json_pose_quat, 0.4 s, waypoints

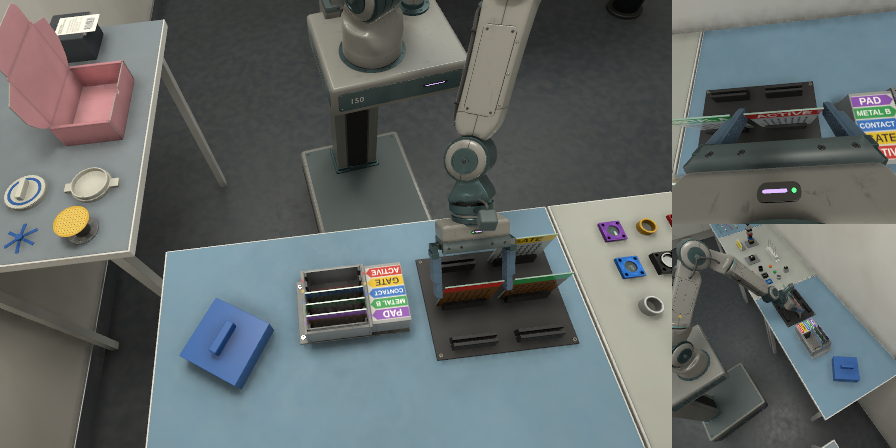R 698 0 93, 70 -9 -71, -13 -99 0, 110. Camera 889 -252 777, -48 7 -88, 23 97 -5
{"arm": {"position": [0.698, 0.000, 0.093], "rotation": [0.026, 0.922, -0.058, 0.382], "gripper": 0.110}}

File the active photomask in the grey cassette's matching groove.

{"arm": {"gripper": 0.088}}
